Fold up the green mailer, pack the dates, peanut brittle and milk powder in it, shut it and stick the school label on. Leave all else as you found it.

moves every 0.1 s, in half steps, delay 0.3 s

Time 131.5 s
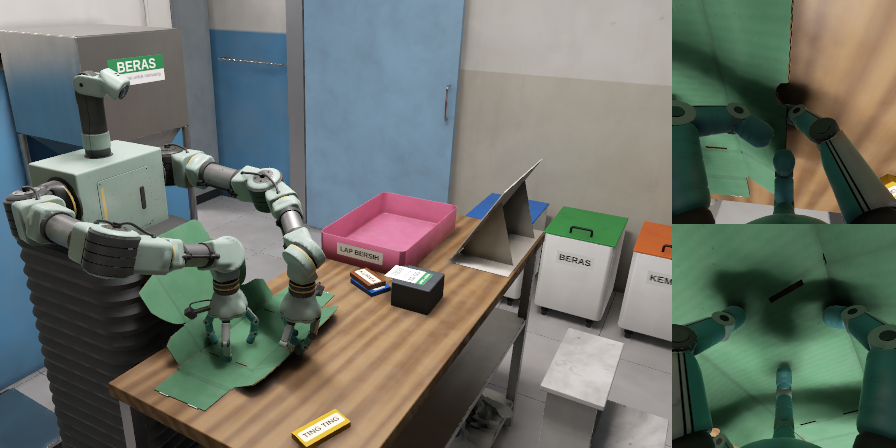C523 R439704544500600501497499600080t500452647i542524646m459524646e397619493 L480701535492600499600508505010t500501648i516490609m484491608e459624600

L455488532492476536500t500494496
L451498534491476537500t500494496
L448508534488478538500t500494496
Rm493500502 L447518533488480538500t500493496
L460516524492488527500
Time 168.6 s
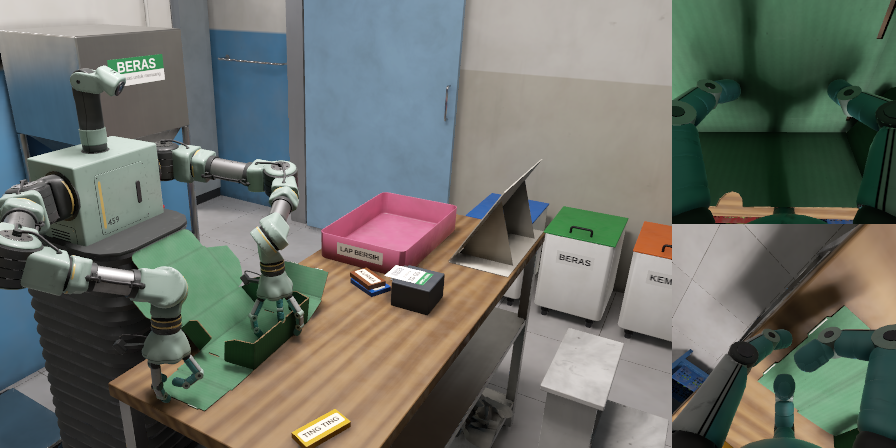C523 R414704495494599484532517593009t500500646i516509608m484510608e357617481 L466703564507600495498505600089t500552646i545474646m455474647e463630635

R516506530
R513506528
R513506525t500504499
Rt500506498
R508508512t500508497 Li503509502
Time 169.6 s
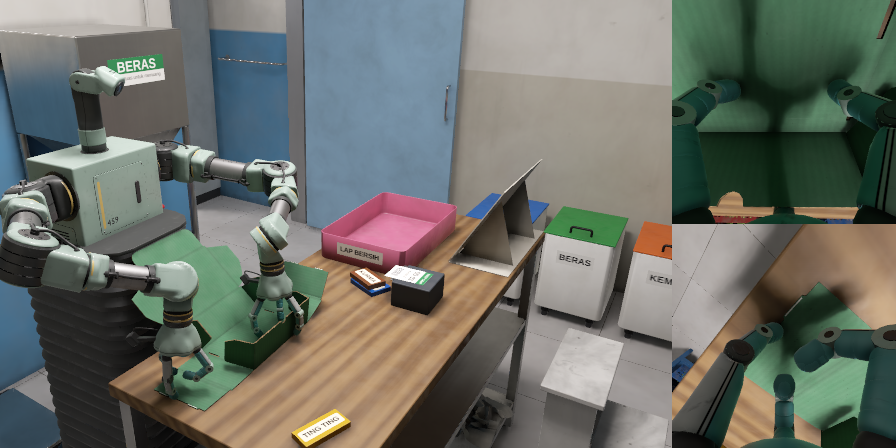C523 R417704502494598483533518593016t500490651i516509608m484510608e364618484 L466703564507600495499505600088t500552646i545474646m455474646e463630635

R506476508t500515493
R506472511t500516492
R509470514t500517491
R511468518504498498500t500518491
R512466519507498498500t500519490
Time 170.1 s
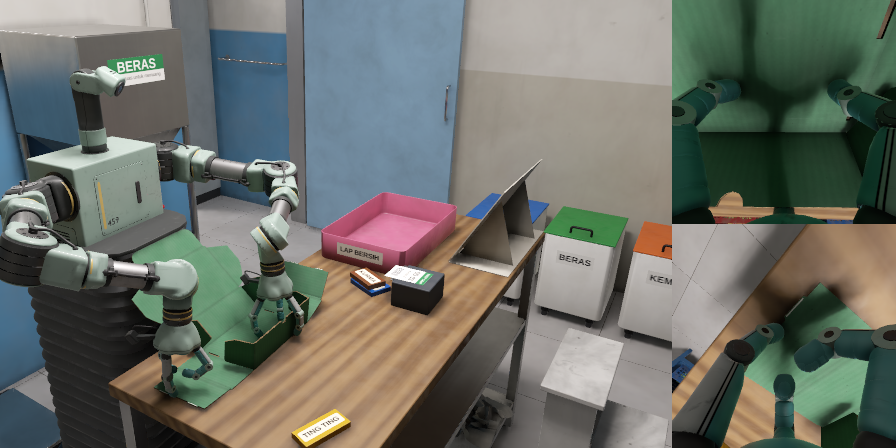C523 R417702502493598483533518593015t500491651i516509608m484510608e363617484 L466703564507600495498505600089t500552647i545474646m455474647e463630636

R513462522510498495500t500520488
R514464523510498495500t500521487 Lm501500500
R513466522t500522486
R511478521t500522486 Lt500494501
R509490516t500522486
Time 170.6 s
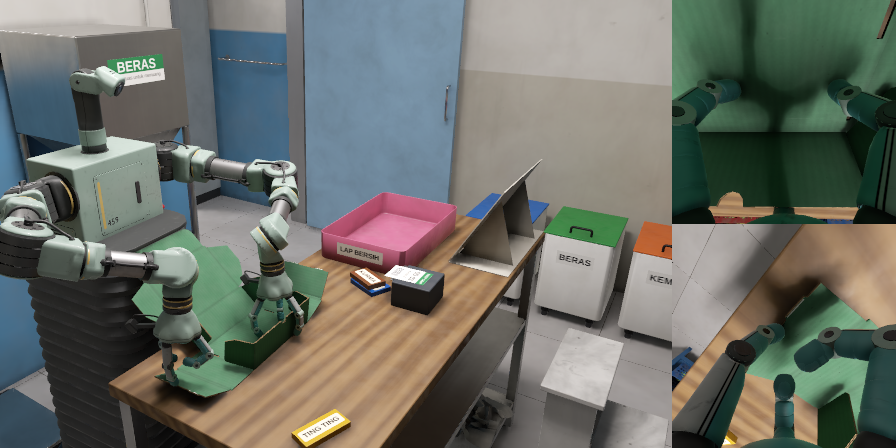C523 R418695503494599486533516593015t500492651i516509608m484510608e362613484 L466703564507600495498505600089t500553647i545474646m455474647e463630636

Rt500519487
R503506511 Lm501501500
Rt500512491
hold
hold
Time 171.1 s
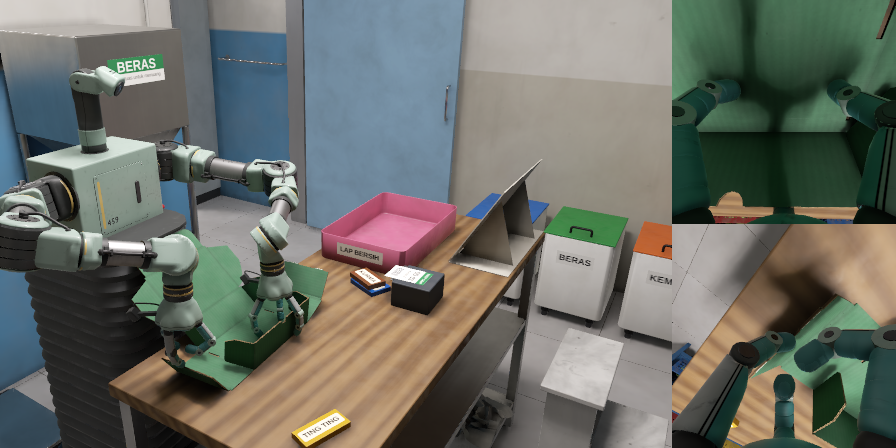C523 R420689505496599487533513593014t500507642i516509608m484510608e362610484 L466703564507600495498505600089t500552647i545474646m455474647e463630636

R490504491508498500500t500498503
R478496467518498498500t500495506
R470502452528500493500t500493507 Li502509502
R473512449533500490500t500489509
R478530462536500487500t500487509
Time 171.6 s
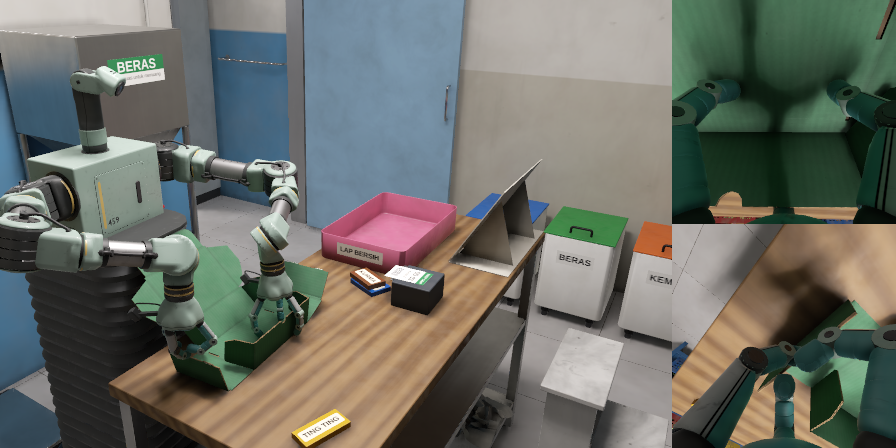C523 R420690505497599490533511594022t500520632i516509608m484510608e361611484 L466703564507600495498505600088t500552647i545474646m455474647e463630635

R487540472536500487500t500488507
R494546486536500487500
R500550494536500487500
R509540514531500490500
R524524540521500492500 Lm501501499
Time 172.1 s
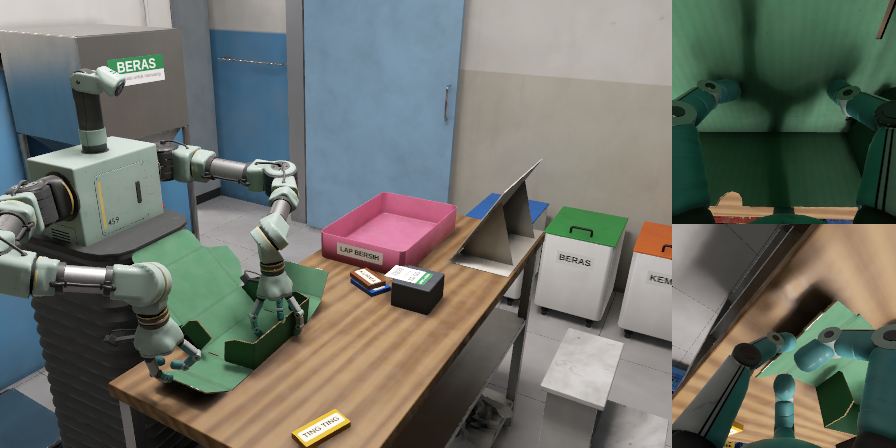C523 R414694497505599515532485593011t500503645i516509608m484510608e345619477 L466703564507600495498505600088t500552647i545474647m455474647e463630636

R538512563512500495500e536514508
R541512574 Li502509502
R535500563495500503500
R522474541482500505500 Lm499500501
R514448526471500509500 Lt500495500i502510502
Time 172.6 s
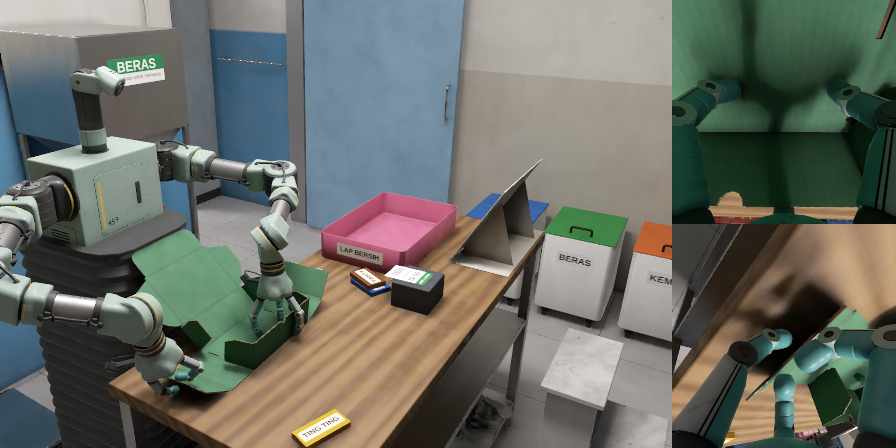C523 R417702502512593535530463588009t500500646i516509608m484510608e343628477 L466703564507600495498505600088t500552647i545474647m456475646e463630636

R513436525467500510500t500501500
R517434532465500512500
R522434538464500513500t500502499
R525438547464500513500t500503499
R530444556464500513500t500504498
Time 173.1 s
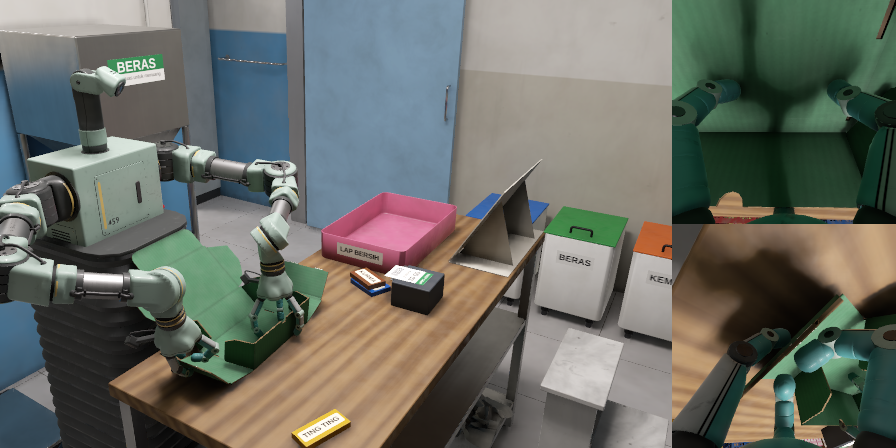C523 R422696511508597522532477592010t500498647i516509608m484510608e353621480 L466703564507600495498505600089t500552646i545474647m454474647e463630636

R538452569464500513500 Lm501501500
R546458581465500512500t500505497
R527466548483500507500t500507496i501499500
R492470485508500497500
R459476423532500488500t500509495 Lt500495501m501501500
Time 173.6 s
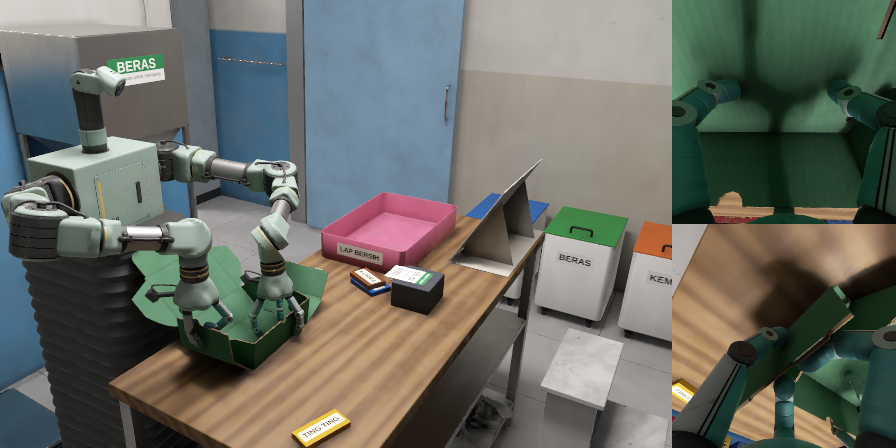C523 R428683521498600494533506594012t500497649i516510608m484510608e371606490 L466703564507600495498505600089t500552646i545474647m454474647e463630636

R443476396543500485500i501499500 Li502511501
R440478390543500485500i501499500
R441472391539500486500t500499501 Lm501500500
R455474415528500490500t500497502i499500500 Lt500495501
R475484453515500495500t500496502
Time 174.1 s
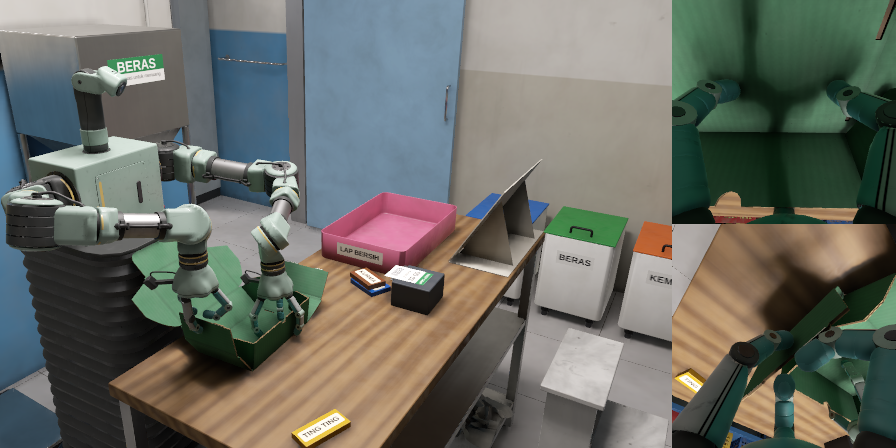C523 R426676517500600500533500594012t500503645i517509608m484510608e364604486 L466703564507600495498505600088t500552646i545474647m455474646e463630636

hold
Lm502500501
hold
hold
R501498501t500495502i501501505m499500505 Lm501500500
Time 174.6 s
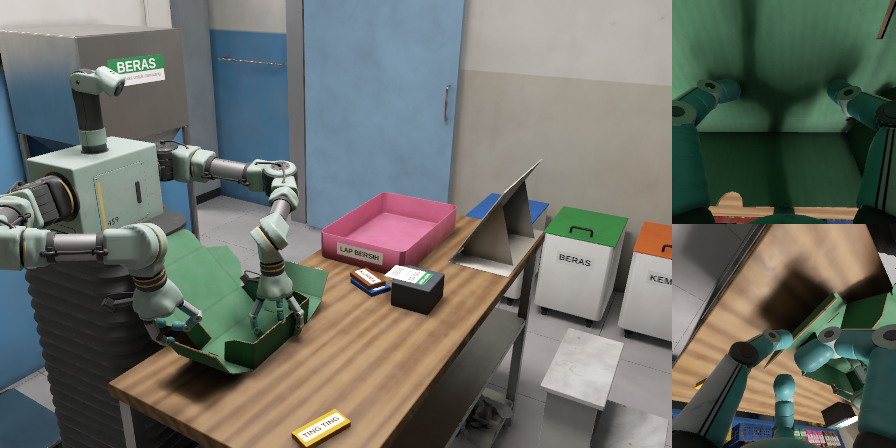C523 R417672501507598520532479592010t500500646i516509608m484510608e344609478 L466703564507600495498505600088t500552646i545474646m455474646e463630636

Rt500473508i510506523m490505523
Rt500449508i532518537m469518537
Rt500433499i546526531m454526531
Ri540523515m460523515
Rt500469492i522513502
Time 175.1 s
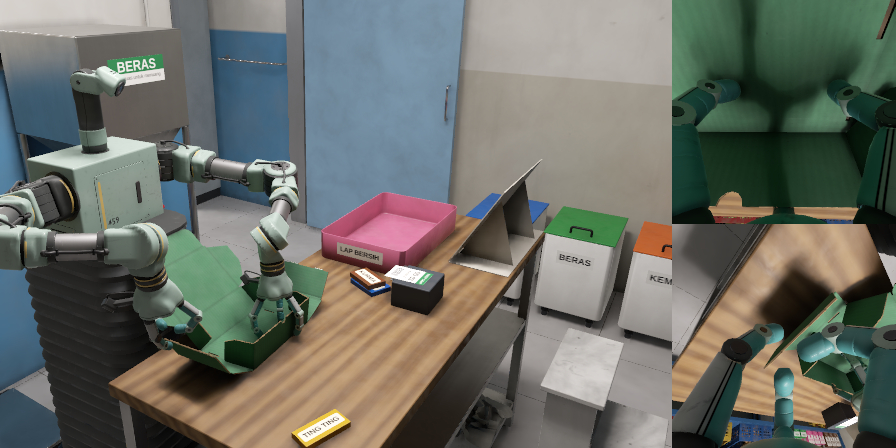C523 R417672501507598520532479592018t500491650i518511617m481511617e344609478 L466703564507600495498505600088t500552647i545474646m455474647e463630635

Ri511507498m489507498
hold
Rt500499499i502501499m498501499 Lm500500499
R500500503500492497500t500510500i492495500m508495500
R498502506498478490500t500513500i490494500m510494500e489496498
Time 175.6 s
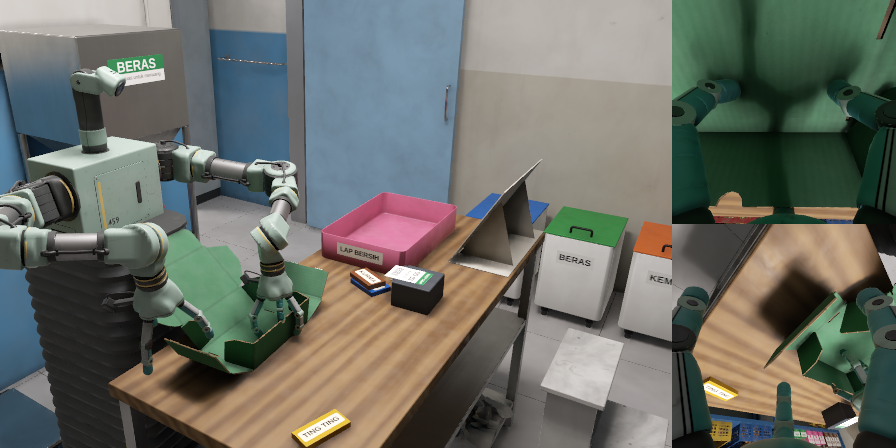C523 R417672501507598520532479592142t500419647i569540647m431540647e344609478 L466703564507600495498505600088t500552647i545474646m455474647e463630635

R495504506498468485500t500511499i491495499m509495499 Li501511502
R493504507498464482500t500507499i491495499m509495499
R492506506499464480500t500505500i491494500m510495500
R492506506499464480500t500505500i490494500m510494500 Lm500501501
R493508505498464482500t500506500i489494500m511494500
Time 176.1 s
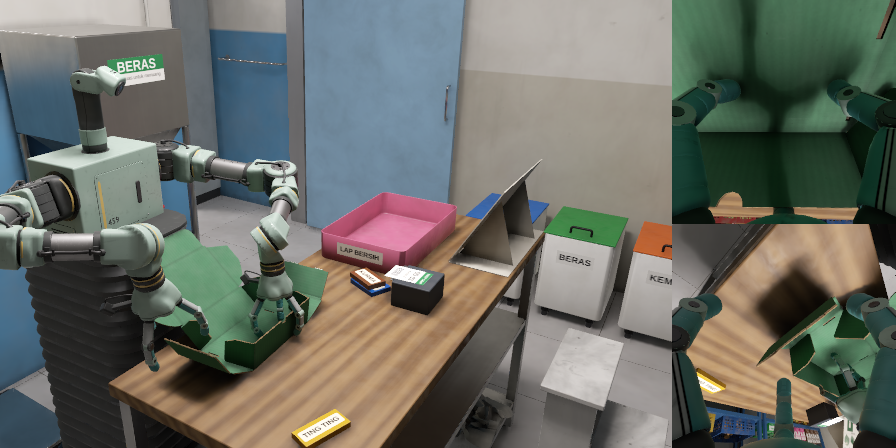C523 R417673501511597520518478596120t500432647i559534647m441534647e342608478 L466703564507600495498505600088t500552647i545474646m455474646e463630635

R493508505498462482500t500507500i490494500m510494500 Lt500494502
R495508503498462482500t500508500i490494500m510494500
R495506503498464482500t500508500i490494500m510494500 Lt500494501
R493506502498464482500t500509500i490494500m510494500
R493508502498464482500t500509500i489494500m510494500
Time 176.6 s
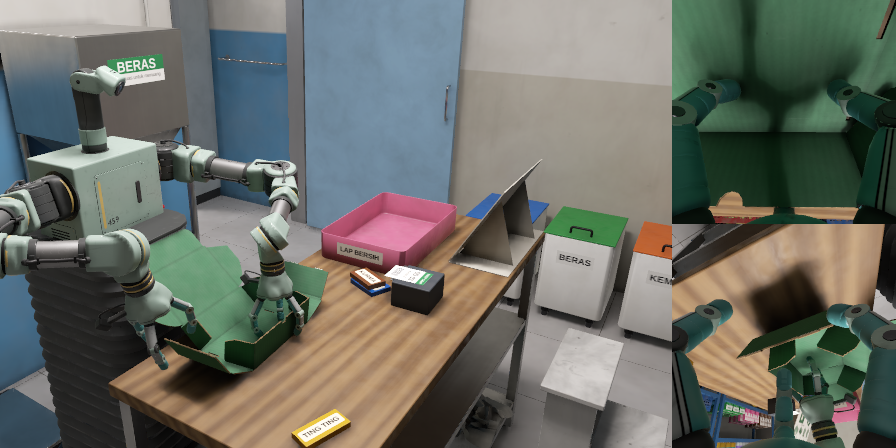C523 R415674502519596523486480597090t500442647i543525647m457525647e336611476 L466703564507600495498505600089t500552647i545474647m454474647e463630635

R494508500498464482500t500511500i489494500m510494500 Lm501500500
R497508500499464480500t500512500i490494500m510494500
R497508500499464480500t500512500i495497500m504497500
R494510500498464482500t500512500i496498500m504497500 Lt500495500m501500500
R496510499498464482500t500503500m502499500
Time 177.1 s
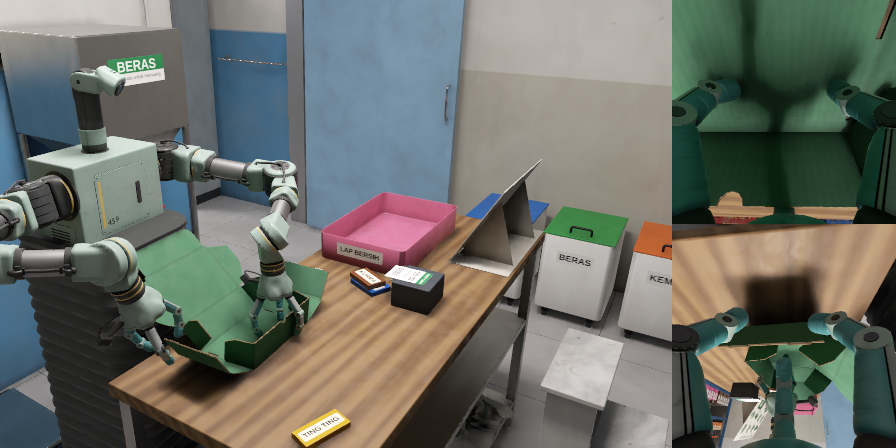C523 R413676503526593527457486589056t500457647i528516647m472516647e330615475 L466703564507600495498505600088t500552647i545474647m454474647e463630635

R496510499498462482500t500503499i492496498m509496498
R497508497499462480500t500505500i499500500m501500500
R497508497499464480500t500505499i496498499m504498499
R497510497498464482500t500509497i492495496m509495496
R498510496496464480500t500501500i500499500m500499500
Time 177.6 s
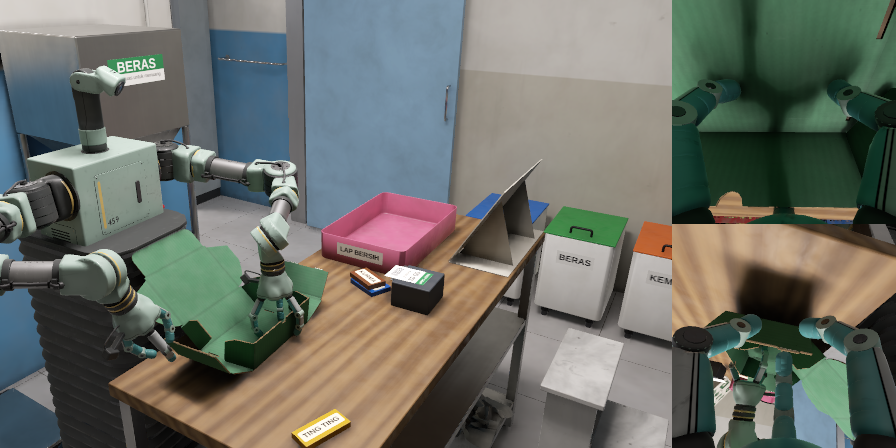C523 R412679502530589534431495573036t500469646i520512646m480512646e326618475 L466703564507600495498505600088t500552647i545474647m455474647e463630636

R500510497496464480500t500500501i505503501m495503501
R500510497498464482500
R500510497498462482500m496502501
R501510496498462482500i502501501 Li501510501
R503510497498462482500
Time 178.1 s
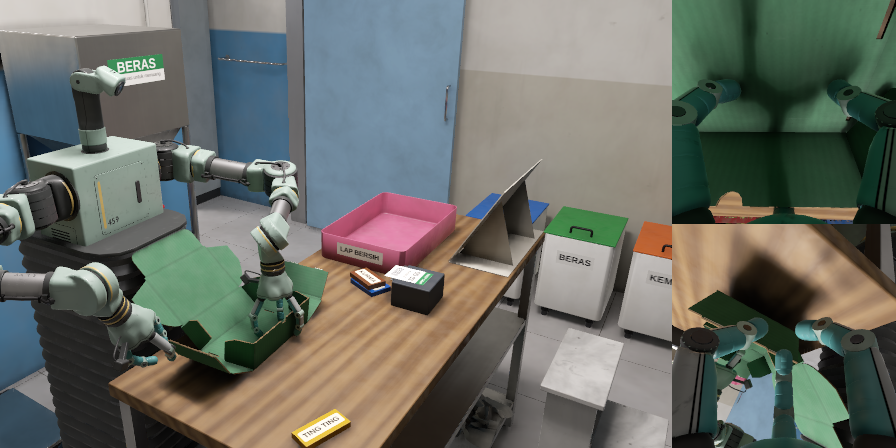C523 R411681501533585542414509550032t500474646i520511646m480512646e323622475 L466703564507600495498505600088t500552647i545474647m455474647e463630636

R504510496498464482500e511506497
R505510497499464480500e513508501
R504512496499464480500e514506499
R506518502501472484500e516512501 Li501511501
R509528511502484489500
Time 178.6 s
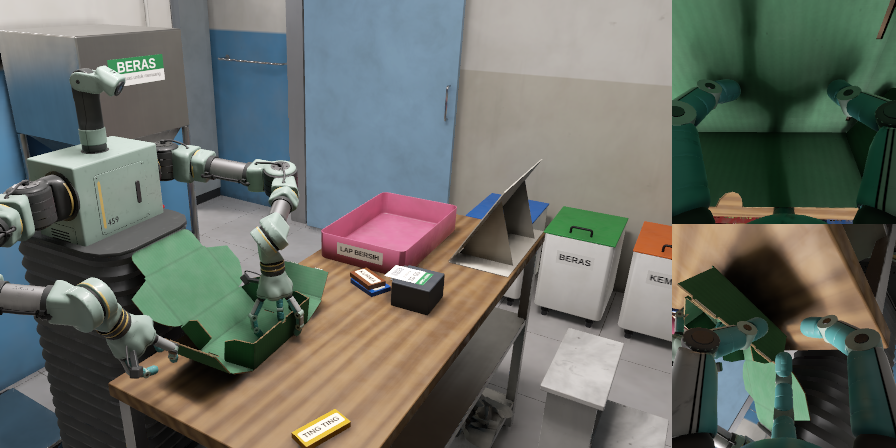C523 R412683500531581550405522523036t500474646i523513647m478513646e324624475 L466703564507600495498505600088t500552646i545474646m455474647e463630635

R512536519507494493500 Lt500495501
R513538522510500495500 Lm501501500
R513538522510500495500
R511540523510500495500 Li500511502
R513540525510500495500
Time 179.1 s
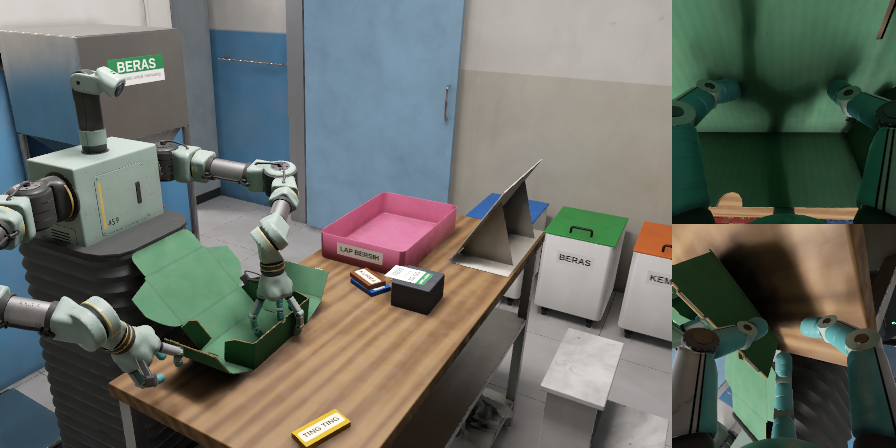C523 R413689502531576557406532509036t500474646i523513647m478513646e327627475 L466703564507600495498505600089t500552646i545474646m455474647e463630635

R514540523508500494500t500499500i501500500m499501500
R518530537505498491500 Lm501500500
R522516560498494487500t500499500
R518498573493488481500t500499500i501501500m499501500
R511484566490486472500t500499500
